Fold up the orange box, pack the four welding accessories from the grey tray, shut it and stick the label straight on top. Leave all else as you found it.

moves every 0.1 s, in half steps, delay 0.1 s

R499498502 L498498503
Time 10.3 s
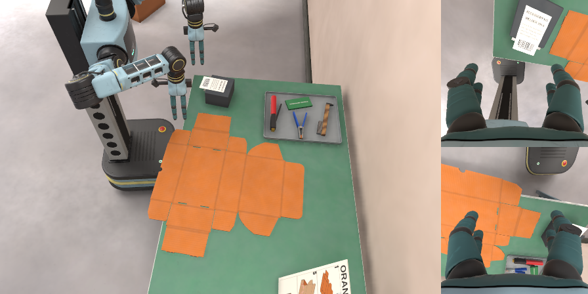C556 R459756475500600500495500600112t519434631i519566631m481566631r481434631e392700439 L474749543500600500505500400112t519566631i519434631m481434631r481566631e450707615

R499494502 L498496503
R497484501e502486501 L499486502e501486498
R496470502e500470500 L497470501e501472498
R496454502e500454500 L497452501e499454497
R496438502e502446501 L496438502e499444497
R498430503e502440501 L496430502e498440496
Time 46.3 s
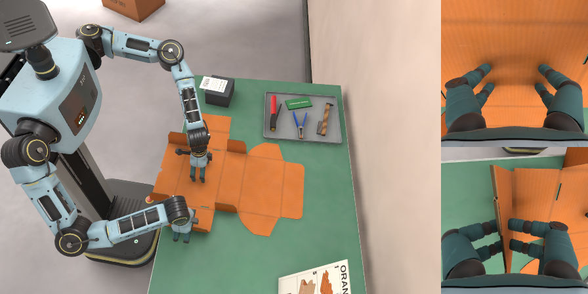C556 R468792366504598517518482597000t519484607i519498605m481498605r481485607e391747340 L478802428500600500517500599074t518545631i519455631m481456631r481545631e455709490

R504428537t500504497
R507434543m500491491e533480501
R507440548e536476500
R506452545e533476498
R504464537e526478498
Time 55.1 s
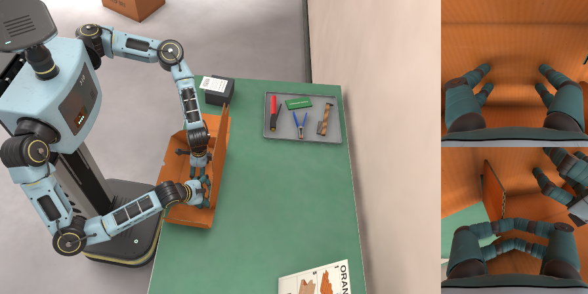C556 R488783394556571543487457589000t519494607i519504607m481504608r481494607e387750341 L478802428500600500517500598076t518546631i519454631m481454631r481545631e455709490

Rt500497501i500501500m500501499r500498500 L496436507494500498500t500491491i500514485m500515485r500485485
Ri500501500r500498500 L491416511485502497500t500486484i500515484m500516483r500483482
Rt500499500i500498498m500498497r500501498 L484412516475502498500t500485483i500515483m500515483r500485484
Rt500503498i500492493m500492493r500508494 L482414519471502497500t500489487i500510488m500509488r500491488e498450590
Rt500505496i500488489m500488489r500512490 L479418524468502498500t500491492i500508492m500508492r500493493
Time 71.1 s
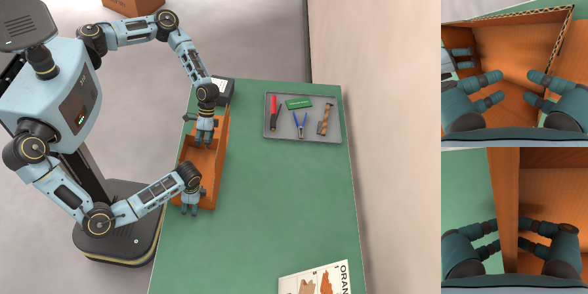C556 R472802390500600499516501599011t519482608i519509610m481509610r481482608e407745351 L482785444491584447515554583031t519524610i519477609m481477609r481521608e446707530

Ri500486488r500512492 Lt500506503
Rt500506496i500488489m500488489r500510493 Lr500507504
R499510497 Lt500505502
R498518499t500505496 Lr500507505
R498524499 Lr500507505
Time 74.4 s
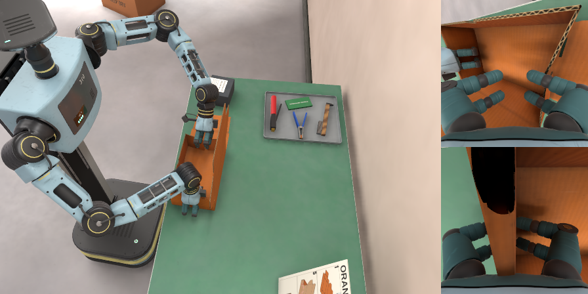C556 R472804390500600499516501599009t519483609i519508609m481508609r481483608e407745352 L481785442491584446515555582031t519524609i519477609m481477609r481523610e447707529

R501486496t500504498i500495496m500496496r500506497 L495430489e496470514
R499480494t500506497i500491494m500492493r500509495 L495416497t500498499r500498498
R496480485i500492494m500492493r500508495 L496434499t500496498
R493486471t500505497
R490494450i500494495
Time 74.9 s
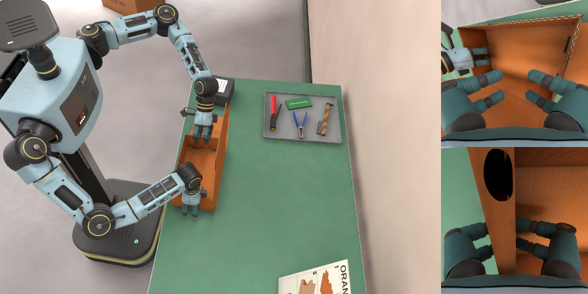C556 R473801389500600500516500599005t519485608i519506608m481506609r481486608e406744350 L481773440491583445515556582031t519525610i519477609m481477609r481525610e446702531

R489498437 L498496499r500499499
R489500427m500494495
R487500426
R488500432
R489500442t500503498i500495497m500495497r500505497 L498502503
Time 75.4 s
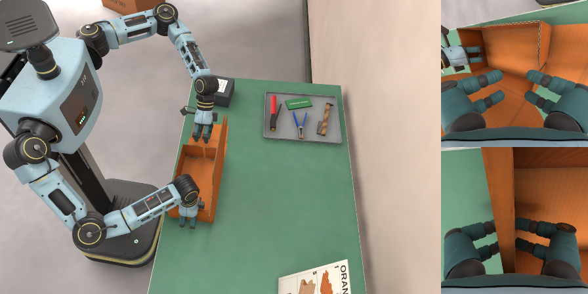C556 R471801376500600500516500599004t519485608i519506608m481506608r481486608e402743343 L481772440490583445514556582030t519523609i519477609m481477609r481524609e446701531

R491500460t500501499i500498499m500498499r500502499 L499510519502500497500
R495496479t500499500i500501500m500501500r500499500 L503518536505498496500
R497490493t500497500i500503500m500503500r500497500 L503524550507498493500
R498480499t500495500i500505500m500505500r500495500 L505528557507498493500
R498450499t500486505i500522502m500522502r500485505 L504530558508500491500
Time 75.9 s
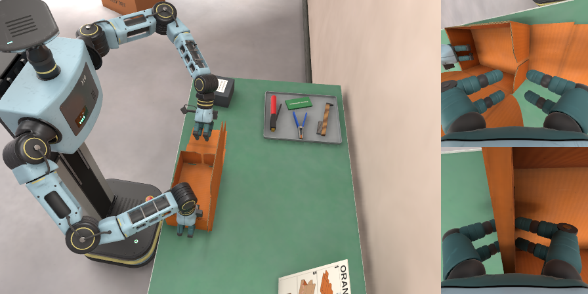C556 R470800370500600500516500599009t519483608i519508608m481508609r481483608e399742339 L482774445493584447515554583030t519523609i519477609m481477609r481524609e445701533

R497418501t500477517i500535516m500534516r500474520 L504532558508500491500
R498394503t500473522i500532522m500532521r500475522 L505532557508500491500
R499386512t500482516i500521517m500520517r500484516 L505534557508498491500e484502520
R505402539i500509509m500509509r500490507 L506536555508498491500e486502517
R509426569i500505504m500505504e549482528 L505538554507498490500e487502515
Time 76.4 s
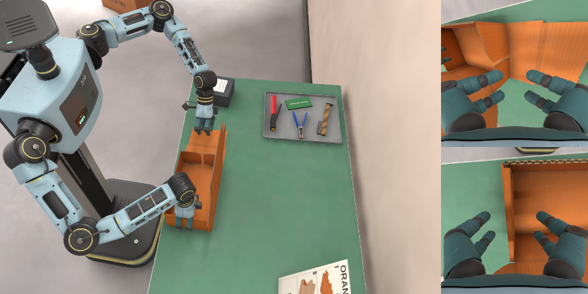C556 R470783371501600500516500599073t519454630i519543629m481543628r481457629e401738337 L483781457498587451518549586030t519523609i519477609m481477609r481524609e441703539

R512454597e558484543 L506538552508498491500
R515478611 L506538552508498491500
R515504614i500501500 L506538552508498491500
R512528607 L506538552507498493500
R509562580 L506540552507500493500
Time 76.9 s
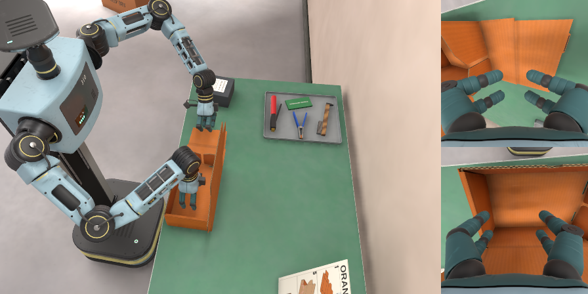C556 R473777390500600500517500599077t519453631i519547631m481547631r481453631e411735345 L485788467504589455519543588030t519523609i519477609m481477609r481524609e438703542

R504590551 L504540551508500491500
R502610523 L504538551508500491500
R500614507 L504536548507498490500
R497594501501498498500 L503526536
R497568498
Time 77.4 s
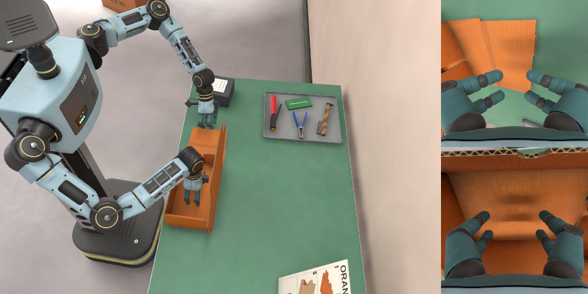C556 R474794399500600500516500599077t519453631i519547631m481547631r481453631e413740353 L487796477509591460521538590030t519523609i519477609m481477609r481524609e435705545

R497544498
R497532498
R497520498
hold
R497510498
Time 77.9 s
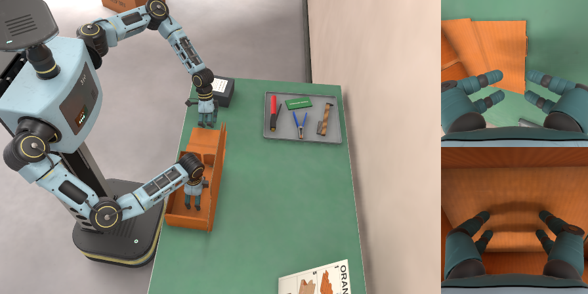C556 R474802399500600500516500599077t519453631i519547631m481547631r481453631e411742355 L487797479510591460521537590030t519523609i519477609m481477609r481524609e435706545

Rm500501500
Rt500500501
hold
Rr500501501
Ri500501500
hold
Ri500501501 L499500497
Rm500502500
Rr500500499
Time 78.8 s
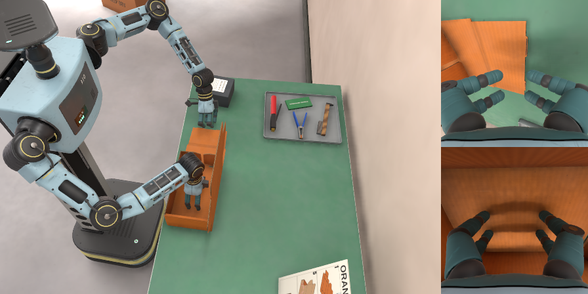C556 R474802399500600500516500599077t519453631i519546631m481547631r481453631e412742355 L487798479510591460521537590030t519523609i519477609m481477609r481524609e435706545

Ri500502500m500501500
hold
Rm500499500
L499498497
L498506496
L496518495
L493532493
L491538492500498500500
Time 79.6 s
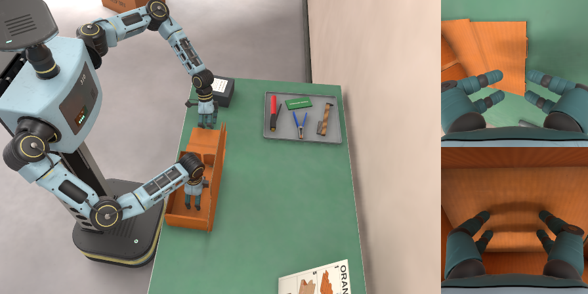C556 R474802399500600500516500599077t518453631i519546631m481548631r481453631e412742355 L487799479510591460521537590030t519523609i519477609m481477609r481524609e435706545

L491534489
Rt500500499i500503500m500499500 L491522484
L492512483
L495504482
Rm500498500 L497496483
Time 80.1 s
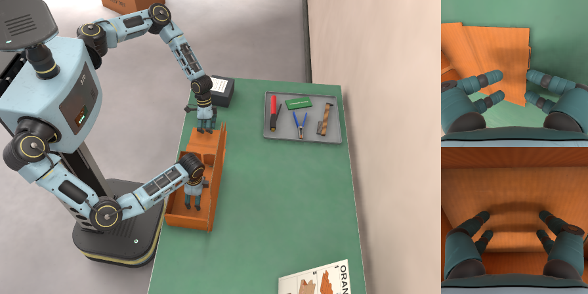C556 R474802399500600500516500599077t518453630i519547631m481548631r481453630e411742355 L485804476510591460521537590030t519523609i519477609m481477609r481524609e437709543

Rt500499501r500500501 L497486486497500501500
L498474489493500500500
L498462489489502502500e492486512
Rm500500501 L497450483484502502500t500497499
Rm500501500 L496440478481504504500
